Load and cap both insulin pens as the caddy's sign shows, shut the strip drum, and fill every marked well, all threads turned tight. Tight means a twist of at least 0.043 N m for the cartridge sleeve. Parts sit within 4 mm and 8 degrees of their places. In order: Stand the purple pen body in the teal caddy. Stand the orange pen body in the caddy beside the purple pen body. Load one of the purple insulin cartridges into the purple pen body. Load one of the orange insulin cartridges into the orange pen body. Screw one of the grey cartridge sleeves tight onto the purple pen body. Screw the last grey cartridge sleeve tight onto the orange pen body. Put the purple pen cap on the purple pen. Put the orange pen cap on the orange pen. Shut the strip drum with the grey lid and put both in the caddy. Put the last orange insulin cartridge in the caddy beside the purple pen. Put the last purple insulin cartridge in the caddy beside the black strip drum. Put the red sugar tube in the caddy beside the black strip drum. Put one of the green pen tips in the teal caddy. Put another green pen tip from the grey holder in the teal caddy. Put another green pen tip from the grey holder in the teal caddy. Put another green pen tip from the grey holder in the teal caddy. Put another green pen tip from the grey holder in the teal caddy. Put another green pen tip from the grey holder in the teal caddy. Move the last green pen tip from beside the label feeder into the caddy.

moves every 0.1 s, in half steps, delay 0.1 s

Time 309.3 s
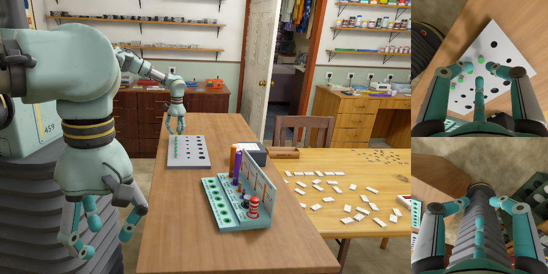C522 R464571331500600500401500485042t500471647i526515647m475515646e407510289 L466630590500600499521501598027t500522647i519489647m481489647e407539569

hold
hold
hold
hold
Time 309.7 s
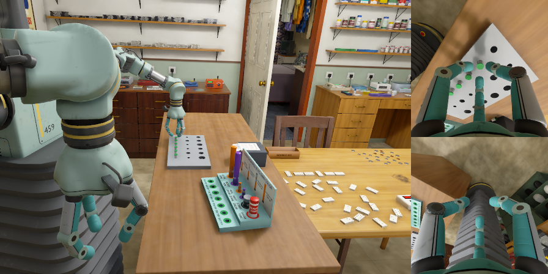C522 R464571331500600500401500485042t500471647i526515647m475515646e407510289 L466632590500600500521500598027t500522647i519489647m481489647e407540569

L498498499
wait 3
L497504500
L498512503503500500500
L498518503
L497518500t500495500i496502500m503502500
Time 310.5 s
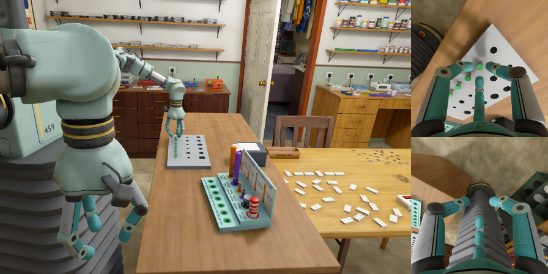C522 R464571331500600500401500485042t500471647i526515647m475515646e407510289 L466634591500600500521500598027t500522647i519489647m481489647e408540569

L498518499500500500500t500491500i493504500m507504500
L498518499t500496498i495503498m505503498
L498512499t500497500i498502500m502501500
Lt500496500i496502500m504502500
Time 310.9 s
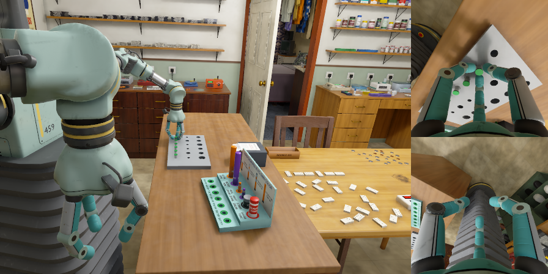C522 R464571331500600500401500485042t500471647i526515647m475515646e407510289 L466638591500600500521500598015t500515646i513492646m487492646e410541569

Lt500497501i497502501m502501501
Lt500497500m504502500
Lt500498498i497502498m503502498
Lt500494497i493504496m507504496
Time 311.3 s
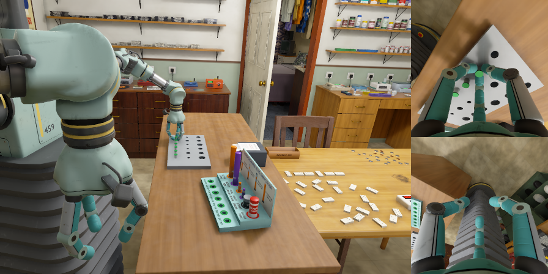C522 R464571331500600500401500485042t500471647i526515647m475515646e407510289 L466638591500600501521500598011t500513647i512494647m488493647e410541569

Li492504495m507504495
L498494499i493503496
L497482498
L497464498m506504497e485498503
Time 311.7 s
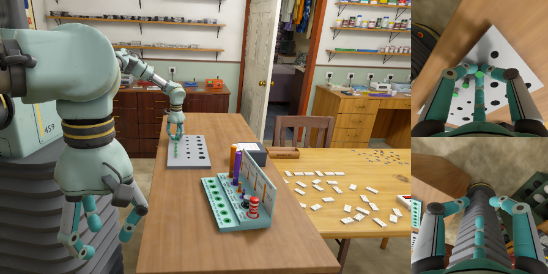C522 R464571331500600500401500485042t500471647i526515647m475515646e407510289 L466638591500600500521500598009t500512646i511494646m489493646e410541569

L499442494e475494503
L502424491e468492502
L509410476e469488501
L514404460
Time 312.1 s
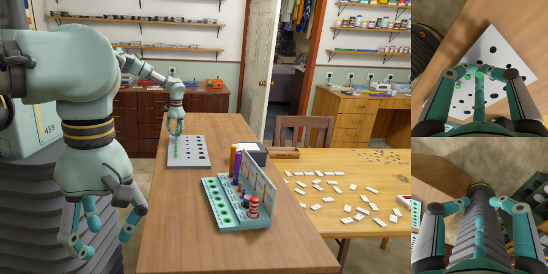C522 R464571331500600500401500485042t500471647i526515647m475515646e407510289 L466629590500600501521499598009t500512646i511494646m488493646e405539570

L523414439500502500500
L529428421
L538450400
L544466387500502500500
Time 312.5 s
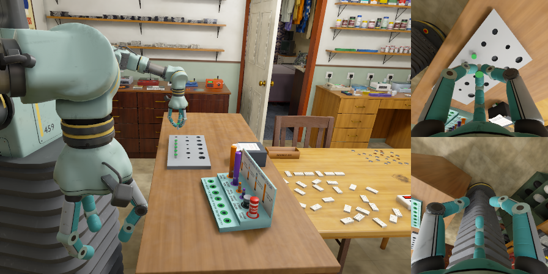C522 R464571331500600500401500485042t500471647i526515647m475515646e407510289 L471615580500600501522499598009t500512646i511494646m488493646e403537570

L549480378
L550486376500504500500
L551488375
L548488375499504502500
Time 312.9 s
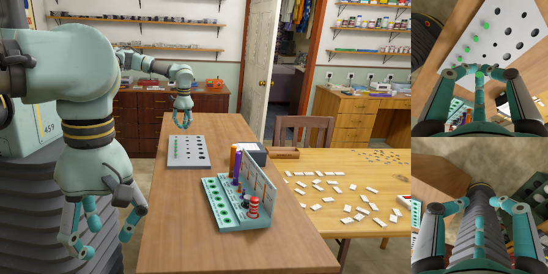C522 R464571331500600500401500485042t500471647i526515647m475515646e407510289 L479611559500600501523499597009t500512646i511494646m488493646e412539569

L548488375
L548488375
L548488375498502499500
L550488376498504499500
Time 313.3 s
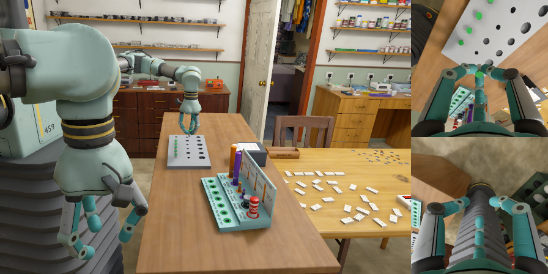C522 R464571331500600500401500485042t500471647i526515647m475515646e407510289 L488610537499600501525499597009t500512646i511494646m488493646e427543566

L550490376e606516459
L548490375
L550488376500502500500
L550490376500504500500i494504497m507503497
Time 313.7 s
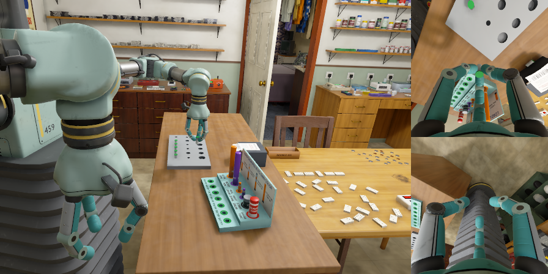C522 R464571331500600500401500485042t500471647i526515647m475515646e407510289 L497609516500600500526500596009t500512646i511494646m488493646e444545558

L550494376
L549500378498504499500
L543516388
L537534402
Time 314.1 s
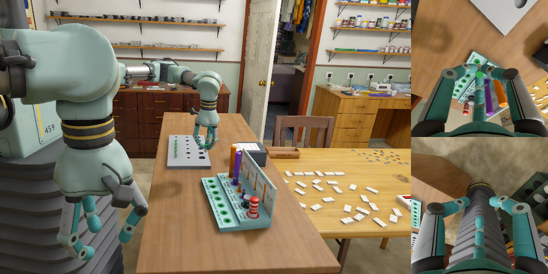C522 R464571331500600500401500485042t500471647i526515647m475515646e407510289 L506608495499600500528500596009t500512646i511494646m489493646e462548546

L528560423
L522578443500502500500
L512588466
L506586482
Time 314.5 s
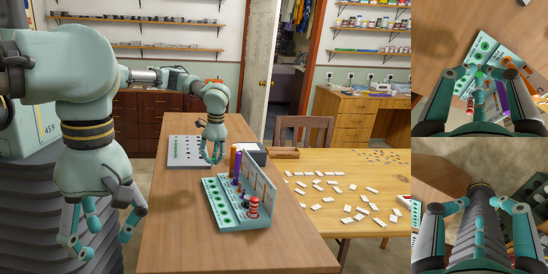C522 R464571330500600500401500485042t500471647i526515647m475515646e407510289 L511619481499600500529500596009t500512646i511494646m489493646e469556536

L501572493
L498554499
L497530500
L497512500
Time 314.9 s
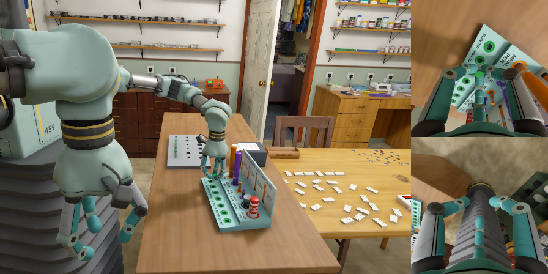C522 R464571330500600500401500485042t500471647i526515647m475515646e407510289 L512631480499600500529500596009t500512646i511494646m489493646e469562535

hold
hold
Lt500495497m506504497
hold
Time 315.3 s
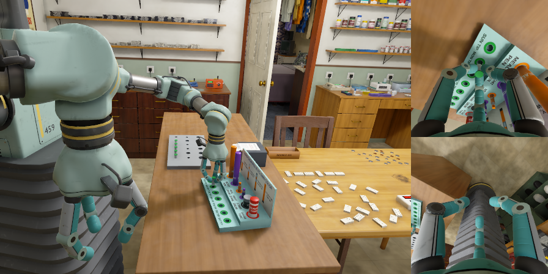C522 R464571330500600500401500485042t500471647i526515647m475515646e407510289 L512632480499600500529500596009t500512646i511494646m489493646e469562535

hold
L498498503
hold
L498498503
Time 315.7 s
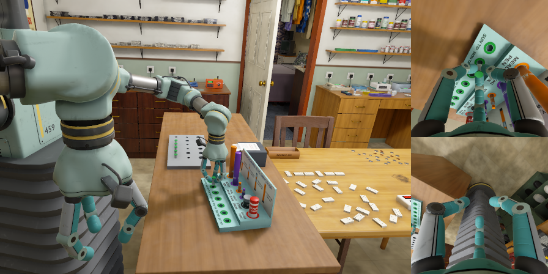C522 R464571330500600500401500485042t500471647i526515647m475515646e407510289 L512632480499600500529500596009t500512646i511494646m489493646e469562535

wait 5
L498500503
L498504503497500500500
L496508505
L498510503
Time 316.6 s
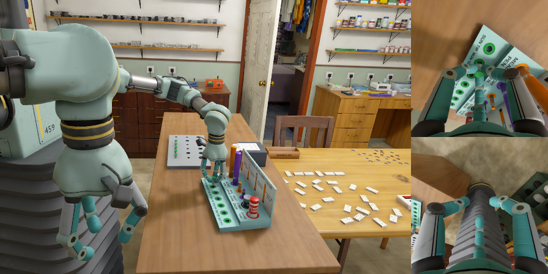C522 R464571330500600500401500485042t500471647i526515647m475515646e407510289 L512633480499600500529501596009t500512646i511494646m489493646e469562535

L496512502
L497512500
L498512499
L498512499
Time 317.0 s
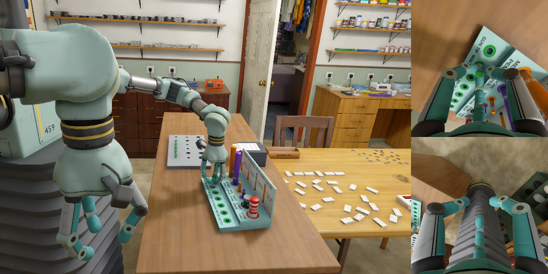C522 R464571330500600500401500485042t500471647i526515647m475515646e407510289 L512635481499600499529501596009t500512646i511494646m489493646e468564535

L497512500
L497510500
hold
hold
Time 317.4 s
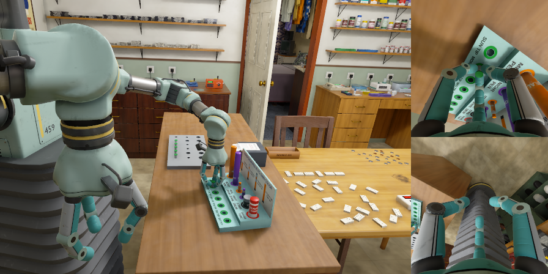C522 R464571330500600500401500485042t500471647i526515647m475515646e407510289 L512638480499600499529501596009t500512646i511494646m489493646e468565535

L499498502
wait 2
Lt500498499i496502498m503503498
L497498500500502500500t500499500i499500500m501500500
Lt500501500i501499500m499499500
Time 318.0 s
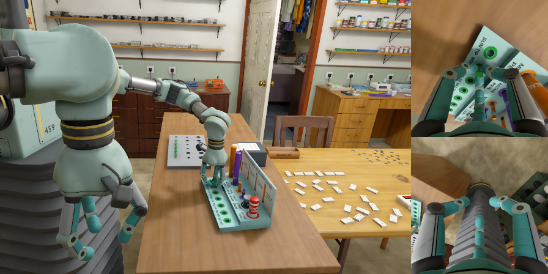C522 R464571330500600500401500485042t500471647i526515647m475515646e407510289 L512638481499600499529501596009t500512646i511494646m488493646e468565535

L497496500t500502500i503499500m498498500
L497494500t500504500i503498500m497498500
L499488502t500504500i503498500m497498500
L499476502t500504500i503498500
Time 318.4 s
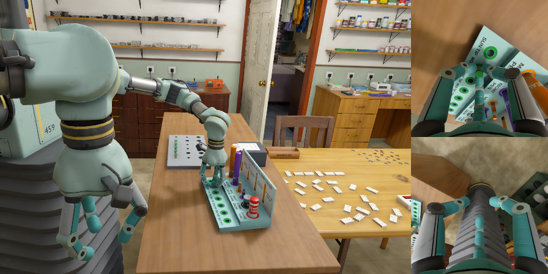C522 R464571330500600500401500485042t500471647i526515647m475515646e407510289 L512638480499600499530501595016t500515646i514492646m486491646e468565535

L499460502t500503500m498499500
L497438500i502499500e506466505
L496420502t500503500i503498500m497499500e507454508
L491402511
